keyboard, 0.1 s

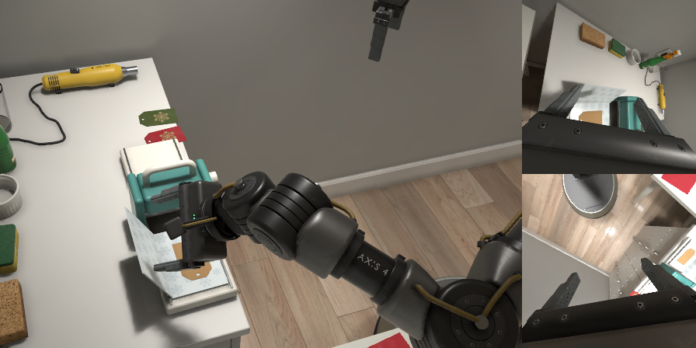R 260 566 922, 0 100 0, -44 0 -90, 110. L -113 716 573, -69 66 30, -12 -51 85, 96. Camera 924, 4 71 70, 100 -6 0

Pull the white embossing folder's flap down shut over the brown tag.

L> a9 f5 w3 k3 l2 x40
